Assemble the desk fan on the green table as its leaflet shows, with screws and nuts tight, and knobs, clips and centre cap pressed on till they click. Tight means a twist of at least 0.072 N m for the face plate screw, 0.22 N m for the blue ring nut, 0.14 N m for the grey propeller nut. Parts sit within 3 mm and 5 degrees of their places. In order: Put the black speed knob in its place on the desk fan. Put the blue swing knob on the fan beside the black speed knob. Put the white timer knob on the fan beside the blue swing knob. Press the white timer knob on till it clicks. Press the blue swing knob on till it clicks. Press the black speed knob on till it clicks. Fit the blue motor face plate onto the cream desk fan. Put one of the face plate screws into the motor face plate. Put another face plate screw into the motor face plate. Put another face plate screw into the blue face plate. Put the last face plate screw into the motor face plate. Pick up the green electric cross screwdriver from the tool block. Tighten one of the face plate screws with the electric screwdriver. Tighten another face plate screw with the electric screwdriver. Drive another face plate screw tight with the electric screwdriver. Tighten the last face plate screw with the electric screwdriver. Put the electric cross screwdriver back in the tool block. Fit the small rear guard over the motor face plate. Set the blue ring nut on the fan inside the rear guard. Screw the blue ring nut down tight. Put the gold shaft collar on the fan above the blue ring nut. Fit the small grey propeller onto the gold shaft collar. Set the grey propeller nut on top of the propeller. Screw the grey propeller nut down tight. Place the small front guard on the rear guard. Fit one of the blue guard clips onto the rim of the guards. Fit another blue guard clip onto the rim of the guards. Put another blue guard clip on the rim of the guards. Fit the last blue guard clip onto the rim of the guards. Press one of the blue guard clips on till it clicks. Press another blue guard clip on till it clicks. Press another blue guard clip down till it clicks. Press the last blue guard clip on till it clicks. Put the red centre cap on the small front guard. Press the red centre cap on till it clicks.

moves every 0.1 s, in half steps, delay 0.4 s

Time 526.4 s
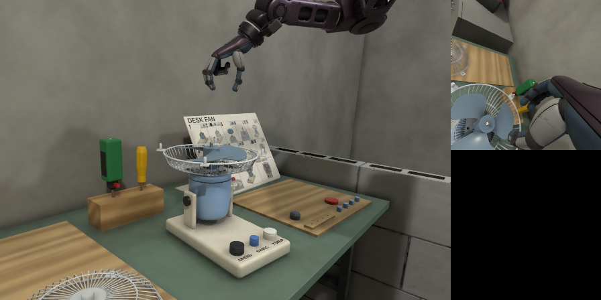C511 R508499435498600507400498496034t513518604i520564605m505566604r492534554l482533549e595445457

R572568530498544501500
R569580529498542501500
R566592526498540501500
R560602524497536499500
R555606522497534499500
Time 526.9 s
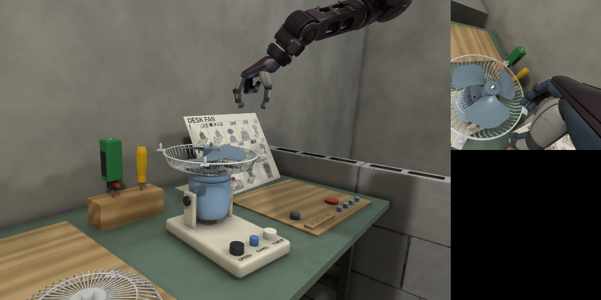C511 R525510442500600505405498530041t512513604i520566606m505566606r492534555l482533550e605438456

R553608523498532501500
R553610523498532501500
R553608523498530501500
R551608522500530500500
R551606522500532500500
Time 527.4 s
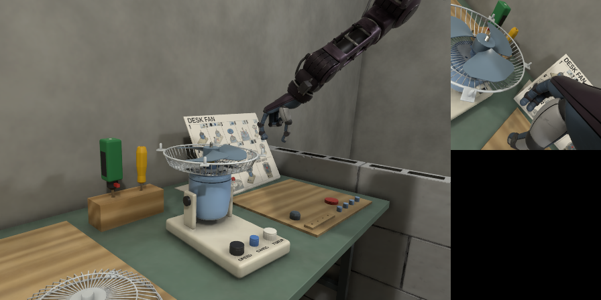C511 R540533449500600502418499558041t512512604i520566606m505566606r492534555l482533550e608448452

R548602521499530498500e496568460
R543590519499526498500e492560462
R534576514500520500500e490552465
R520558507500514500500e491544469
R510544502
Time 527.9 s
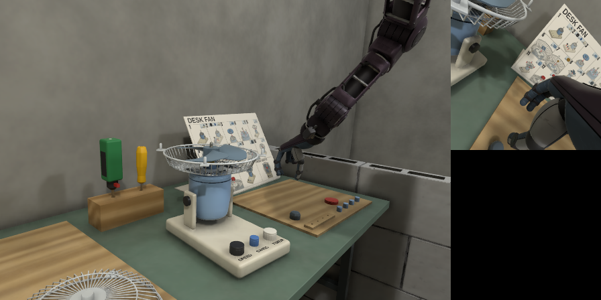C511 R553559454500600501435499576041t512512604i520566606m505566606r492534556l482533550e609464444

R500524500
hold
R497500499
hold
hold
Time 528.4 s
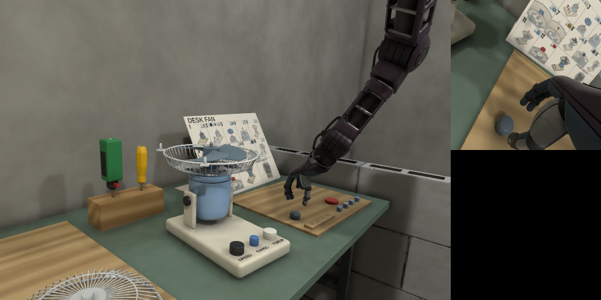C511 R559574457500600500445500584041t512512604i520566606m505566606r492534556l482533550e607474437

hold
hold
R498498501
hold
hold
R497500499
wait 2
R497510497
R496522495
R496534495
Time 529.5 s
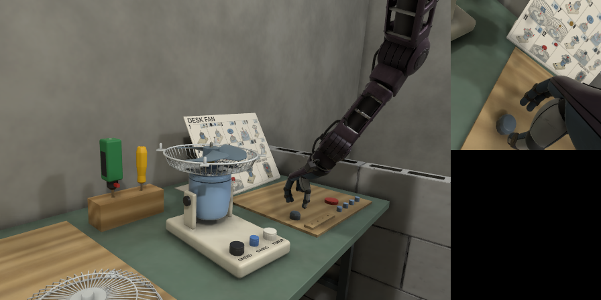C511 R559575457500600500445500584041t512512604i520566606m505566606r492534556l482533550e607474437

R498536496
R498532496
R499522498
R497512499
hold
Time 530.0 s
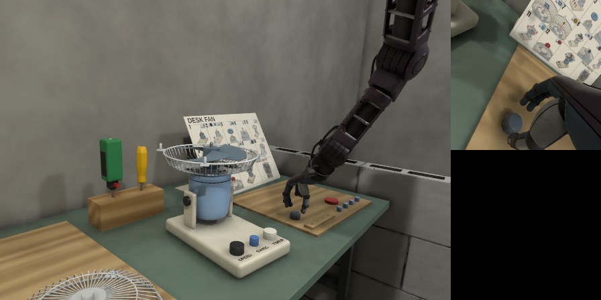C511 R558580456500600500445500584041t512512604i520566606m505566606r492534556l482533550e605478434

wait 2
Rt500506501i500494500m500494500
Rt500512501i500488500m500488500
Rt500507500i500493500m500493500
Rt501509498i500495499m500495498r500500499l501500499
Rt502518495i499492498m500492497r500500498l501500498
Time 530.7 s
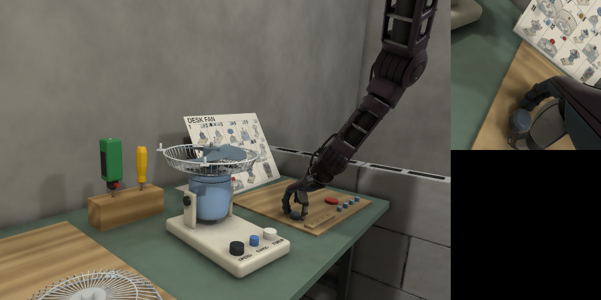C511 R558583456500600500445500584041t512513604i520566606m505566606r492534556l482533550e603481431

Rt503526491i498487496m500487495r500500497
R499496498t502525491i498486496m500486495l500500498
R499476498r500500498l500500498
R497450497500496500500r500500498
R486422493500486500500m499486495r500500498l501500498
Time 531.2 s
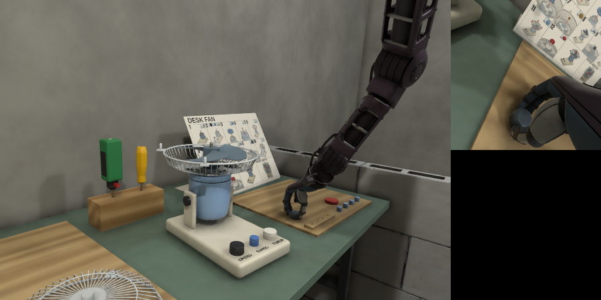C511 R558583456500600500445500584022t513523604i520557605m505558605r492534554l482533549e603481431

R474408489500472500500r500500498e519424559
R463402485500462500500
R458406483498458501500r500500498l500500498
R457410481498456501500
R457410481498454501500
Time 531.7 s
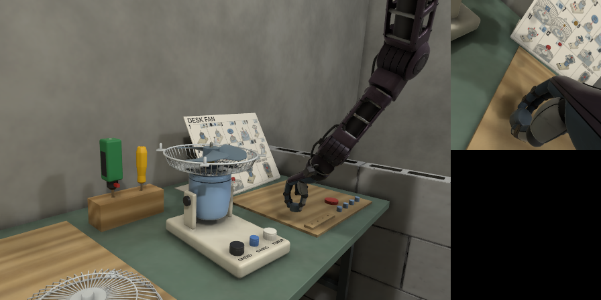C511 R557573456500600500441500581021t513523604i520556605m505557605r492533551l483533546e608471439

R458410483500454500500
R457410481500456500500t501523491i499488496m500487495r500501499l500501499
R457410481500456500500
R457410481498456501500
R458412483498456501500
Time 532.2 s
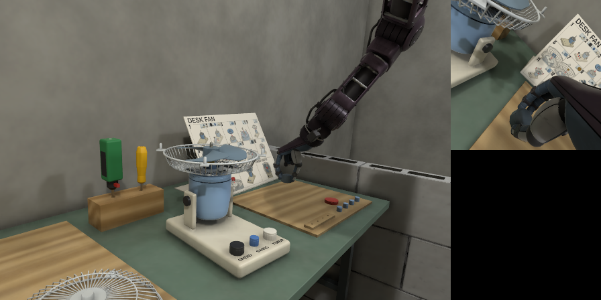C511 R548551452500600500417500556021t513523604i519556605m505557605r492533549l482533544e608454450

R458414483498456501500t501524491r499501499l500501499
R458422483500456500500
R458434483500456500500
R458448483500454500500
R457456481500454500500
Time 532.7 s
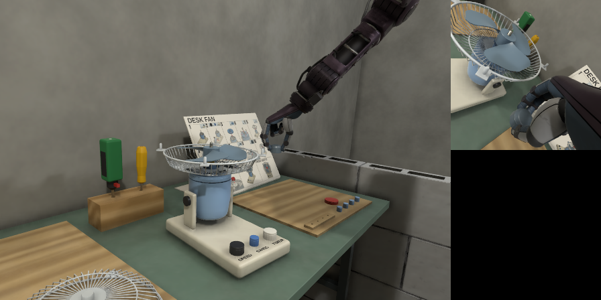C511 R538531448500600500403500523021t512523604i520555605m505557605r492534548l482534544e607438455

R459468480500454500500t502524491r500501500
R458476479500456500500
R459486480500456500500
R458490479498456501500
R458498479498454501500
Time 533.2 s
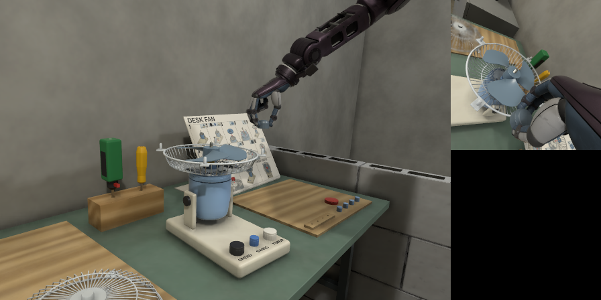C511 R528517445500600500401500487020t512523604i520555605m505557605r491535547l482535543e604435457

R456502479500454500500
R459508480500454500500
R459510480500456500500
R460514482500456500500
R459516480502456499500e438534496
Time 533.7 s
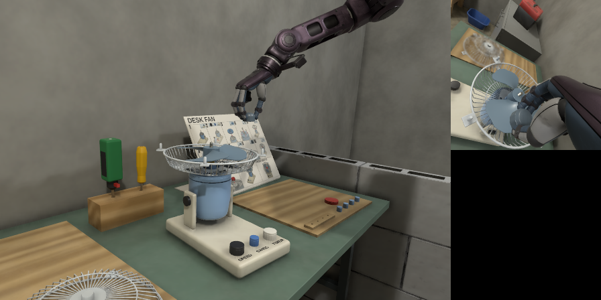C511 R519514441500600500412500452020t512523604i520555605m505557605r491536547l482535543e596442458

R459518480502456499500e434534493
R459518480500456500500e433530491
R460518482500456500500
R462516483500458500500
R467514484500464500500
